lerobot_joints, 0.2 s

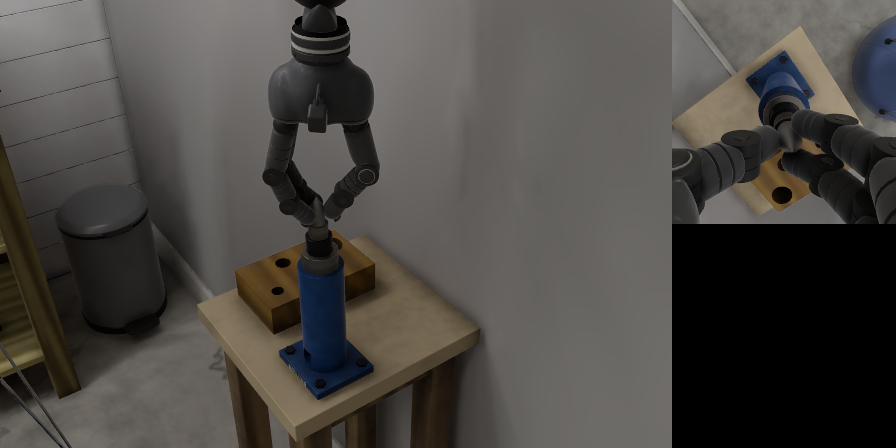R joints 135 46 -128 123 -71 25 6, 621 -283 998, -4 0 -100, -90 43 4, 4, tips 0 -14 176, 15 14 178, -15 9 178. Torso joints 586. Camera 396 -968 1459, 28 78 -56, 94 -35 -3
{"j1.pos": 135.1, "j2.pos": 45.6, "j3.pos": -128.5, "j4.pos": 123.3, "j5.pos": -71.4, "j6.pos": 25.1, "j7.pos": 6.5, "grip.pos": 2, "thumb_x.pos": 0.0, "thumb_y.pos": -14.3, "thumb_z.pos": 176.4, "index_x.pos": 15.2, "index_y.pos": 14.4, "index_z.pos": 178.4, "middle_x.pos": -15.2, "middle_y.pos": 9.3, "middle_z.pos": 177.7, "t1.pos": 585.8}

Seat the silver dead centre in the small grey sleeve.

{"j1.pos": 135.4, "j2.pos": 45.6, "j3.pos": -128.3, "j4.pos": 123.3, "j5.pos": -71.7, "j6.pos": 25.5, "j7.pos": 6.6, "grip.pos": 6, "thumb_x.pos": 0.0, "thumb_y.pos": -17.8, "thumb_z.pos": 176.4, "index_x.pos": 15.2, "index_y.pos": 17.9, "index_z.pos": 178.3, "middle_x.pos": -15.2, "middle_y.pos": 12.8, "middle_z.pos": 177.6, "t1.pos": 585.8}
